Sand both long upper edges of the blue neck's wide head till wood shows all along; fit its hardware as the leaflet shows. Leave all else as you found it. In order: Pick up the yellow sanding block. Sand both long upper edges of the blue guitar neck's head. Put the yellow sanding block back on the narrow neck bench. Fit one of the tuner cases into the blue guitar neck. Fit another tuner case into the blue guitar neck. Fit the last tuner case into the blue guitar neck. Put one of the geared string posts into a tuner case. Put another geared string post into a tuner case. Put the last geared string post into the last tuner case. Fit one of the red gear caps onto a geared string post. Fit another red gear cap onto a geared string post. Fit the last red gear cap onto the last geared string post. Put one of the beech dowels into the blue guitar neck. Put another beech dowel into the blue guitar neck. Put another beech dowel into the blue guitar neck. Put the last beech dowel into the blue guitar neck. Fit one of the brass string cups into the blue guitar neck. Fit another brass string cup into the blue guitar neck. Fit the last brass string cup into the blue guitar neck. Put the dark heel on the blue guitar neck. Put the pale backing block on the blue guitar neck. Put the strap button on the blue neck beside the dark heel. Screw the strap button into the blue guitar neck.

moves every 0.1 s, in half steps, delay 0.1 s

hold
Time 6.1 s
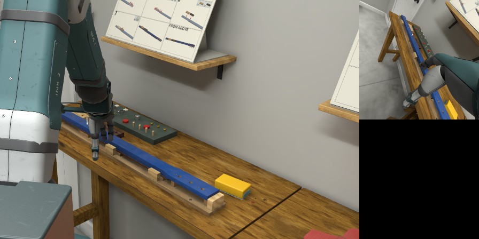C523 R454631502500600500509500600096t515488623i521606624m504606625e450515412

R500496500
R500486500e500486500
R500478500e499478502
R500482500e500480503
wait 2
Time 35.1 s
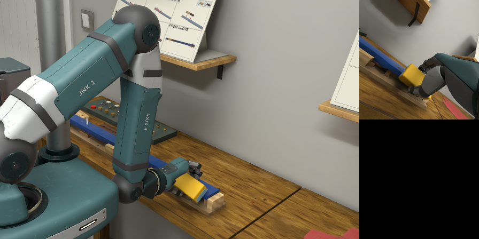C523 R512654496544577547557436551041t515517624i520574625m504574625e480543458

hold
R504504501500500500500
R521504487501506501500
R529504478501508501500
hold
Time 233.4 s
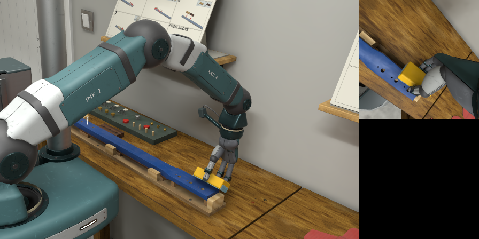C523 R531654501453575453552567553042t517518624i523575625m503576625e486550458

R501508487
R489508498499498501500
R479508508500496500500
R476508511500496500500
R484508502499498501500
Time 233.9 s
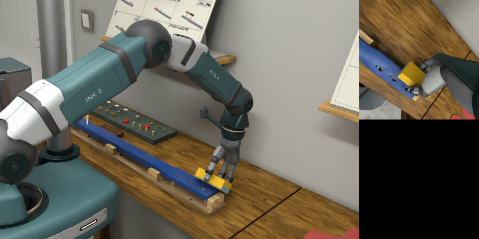C523 R531654501453575453552567553042t516518624i522575625m503576625e485550458

R497508489499502501500
R506508481499504501500
R509508478499504501500
R502508486
R489508498499498501500
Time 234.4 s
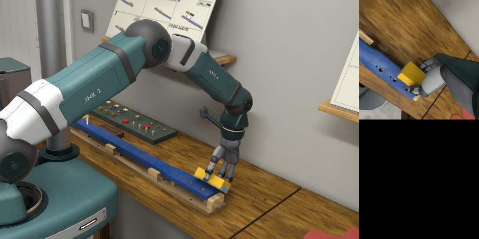C523 R532654500452574453552567552042t519518624i523575625m503576625e486551457

R479508508500496500500
R476508511500496500500
R484508499
R497508489499502501500
R505510480499504501500
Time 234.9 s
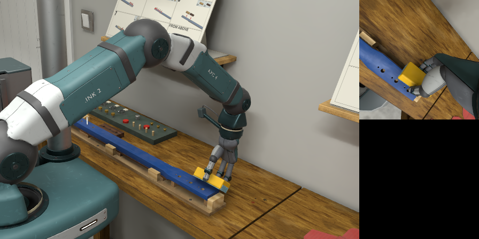C523 R530654502453575453552567554042t516519624i522575625m503576625e486550458

R508510477499504501500
R501508484
R489508498499498501500
R479508508499496501500
R475508509499496501500
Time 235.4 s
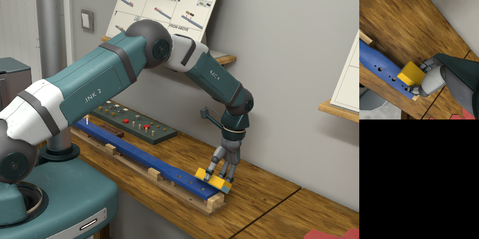C523 R531654501453574453552567553042t517518624i522575625m503576625e486551458

R486508500
R497508489499502501500
R505508480499504501500
R508508477499504501500
R500508486
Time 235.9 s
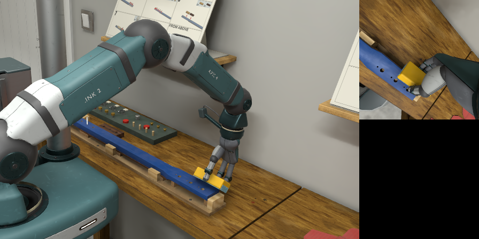C523 R531654501452574453552567553042t518518624i523575625m503576625e486551457

R489508498500498500500
R479508508500496500500
R476508511499496501500
R486508500
R498508487499502501500
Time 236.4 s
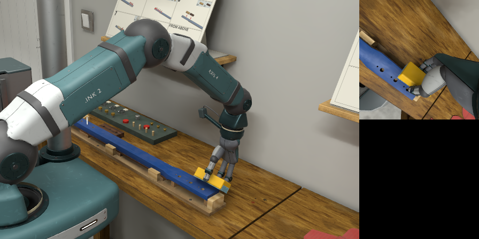C523 R530654502453574452551567554042t515519624i522575625m503576625e485550458

R506508481499504501500
R509508478499506501500
R500508486499502501500
R489508498500498500500
R479508508500496500500
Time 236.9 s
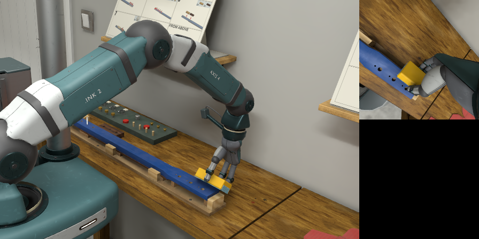C523 R532654500452574453552567553042t518518624i523575625m503576625e486551457

R475508509499496501500
R484510502499498501500
R497510489499502501500
R505508480499504501500
R509510478499504501500
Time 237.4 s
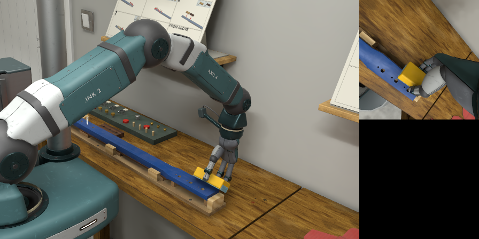C523 R531654501453574453552567553042t517518624i523575625m503576625e486551458

R501510484
R489508498499498501500
R479508508499496501500t499535489i498479495m501488496
R475508509499496501500
R484508499
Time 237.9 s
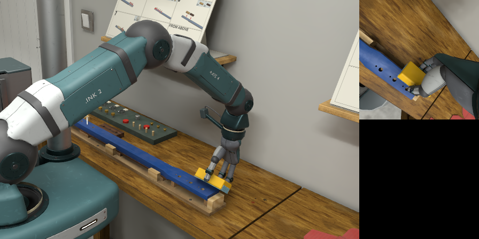C523 R530654502453574453552567553042t515519624i522575625m503577625e486551458

R497508489500502500500
R505508480500504500500t505534489m501486496
R508508477499504501500
R502508486
R489510498499498501500
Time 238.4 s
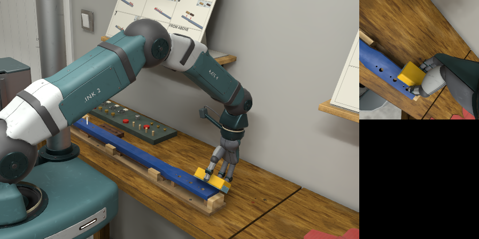C523 R532654500452574453553567552042t518519624i522575625m504576625e486551457

R479510508500496500500
R476510511499496501500
R484508502499498501500
R497508489499502501500
R505508480
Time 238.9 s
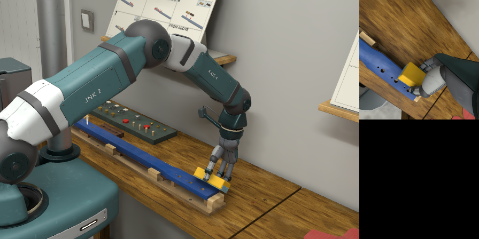C523 R530654502453574453552567553042t515519624i522575625m504577625e486550458

R508508477499504501500
R500508486499502501500
R489510498499498501500
R479508508500496500500
R475508512500496500500
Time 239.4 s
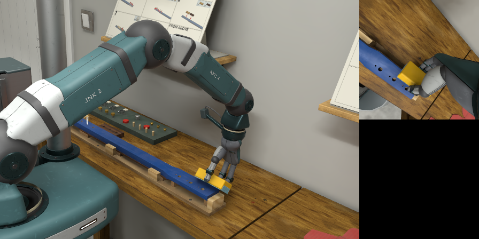C523 R531654501452574453552567553042t517519624i522575625m504576625e486550458

R478508509499496501500
R484508502
R489508498t506534490i499478495
hold
R490504499
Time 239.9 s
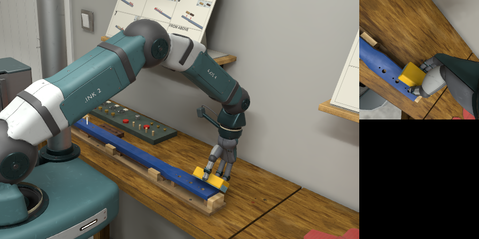C523 R530654502453574452551567554042t515519624i522575625m504577625e485550458

R496488504
R505470510501500499500
R516458515508498491500
R525458518516496483500
R525468518522496477500
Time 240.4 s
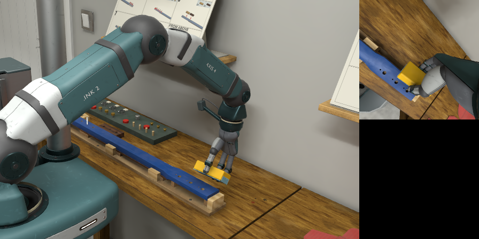C523 R533647506460581457555559559042t518519624i522576625m504577625e483546457

R523478516523494472500
R523492513526494469500
R523504513526494469500
R522510512526494469500
R522514512523496470500
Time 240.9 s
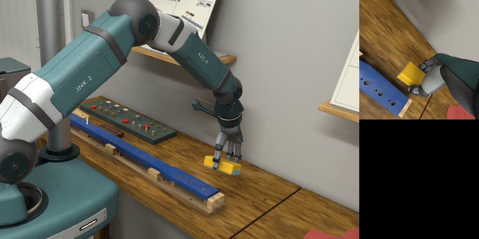C523 R539647510482595473562532571042t518519624i522576625m504576625e479537453

R522514512524496468500
R520518511523496470500
R517536511520496472500
R513558509515496478500
R506570505508498488500
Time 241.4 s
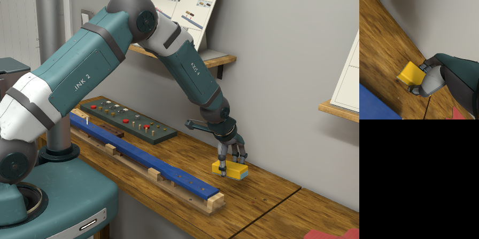C523 R545655514507599491564503577042t518519624i522576625m504576625e480538453

R500568503
R499550499501500499500
R500532497
R501516499
hold
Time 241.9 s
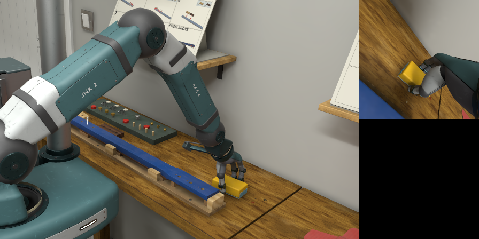C523 R545666514509599493564500577042t518519624i522575625m504576625e483545456

hold
R500508497
R500500500500500500500
hold
hold
hold
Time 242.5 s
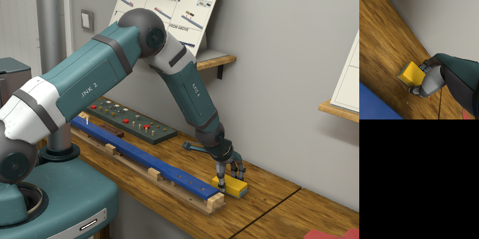C523 R545665514509599493564500577042t517518624i522575625m504576625e483545456

hold
R500500500
hold
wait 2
R501506496t501526493i499484496m500491497
R503506491t500509498i500494499m500497499
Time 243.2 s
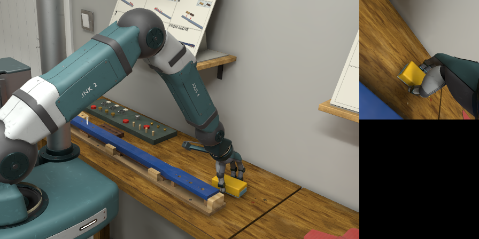C523 R545666515509599493564500577042t517518624i522575625m504576625e483545456

R503494491499500501500t500499500i500501500m500501500
R503478494t500497500i500503500m500503500
R503456497t500496500i500504500m500504500
R501444499t499489500i500511500m500512500
R501450499t498489500i499511500
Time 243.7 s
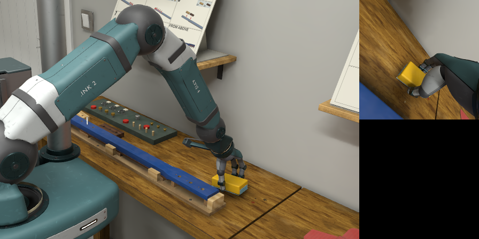C523 R545660514509599492564501577051t517513624i522580625m504581625e481540454

R501466499500500500500t498494500i499505500m500504500
R501482499t499500500
Ri500498500
hold
Rt500501500i500499500
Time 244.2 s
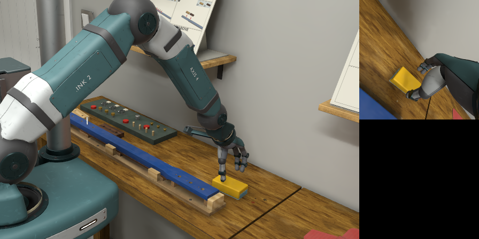C523 R546654514509599492564501577064t515507624i521587625m504587625e479538453

hold
Rt500498500i499502500m500494499
Rt500492501i498509501m500479490
Rt500486500i496515500m501461469
Rt500484498i495515498m502465460
Ri496509497m502480462
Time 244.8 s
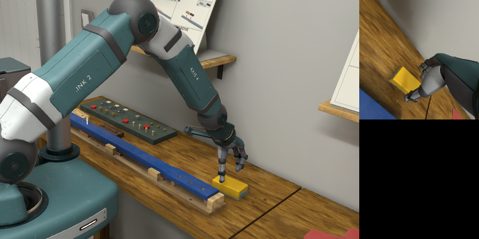C523 R546654514509599492564501577066t515494624i517602625m505549597e480538453

Rm501494478
hold
Ri500504499m500500497
Rt500499500
Rm500500499
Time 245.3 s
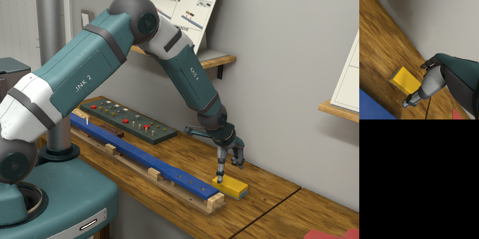C523 R546654514509599492564501577071t515488623i515604624m506544575e480538453

Rt500506502i500496501
R501496499501504501500t500518502i500487501
R506490497504510504500i500487501
R511484491509518508500t500512500
R514478488513524509500t500509499i500492499
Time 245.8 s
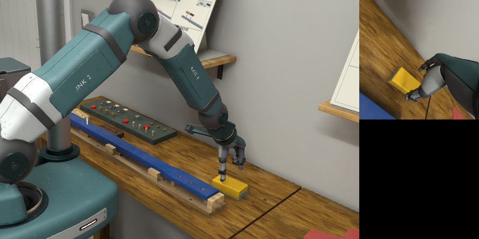C523 R547652513504600496571500571046t515506625i515590626m506544574e480537452

R517474485514530511500t500511500i500490500
R519472485516532512500t500512500i500489500
R519474485516530512500t500511500i500488500
R518476487514528511500t500509500i500488500
R512482490512522508500t500508500i500494500
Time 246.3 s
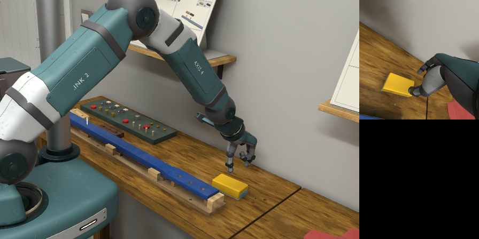C523 R551646510496600508585500552023t515520624i515574626m506544574e479534448

R510486493507514507500t500502500i500494500
R505492494503508503500t500503500
R503496497t500504499i500492499
Rt500502500i500499500
R499500499500500500500
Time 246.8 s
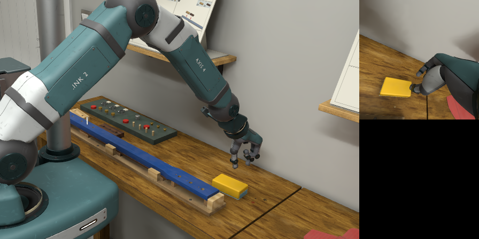C523 R552644509493599512589500546014t515526624i516567626m506543574e479533447

hold
R500500500 B497500500
B492500500
B485500500
B477500500
B470500500
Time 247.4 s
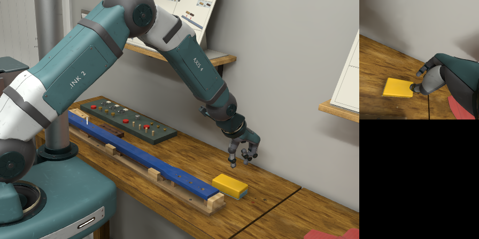C523 R549644512493599512589500546015t515525625i516568626m506544574e476533451

B463500499
B456500499
B450500500
B445500500
B440500500
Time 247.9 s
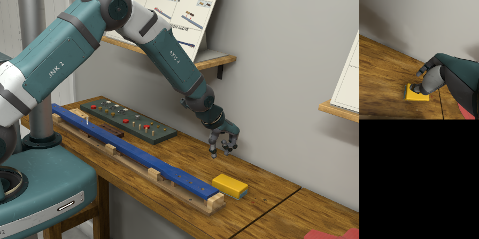C523 R532644530493599512589500546015t515525625i516568626m506544574e459533467

B436500500
B432500500
B429500500
B426500500
B424500500
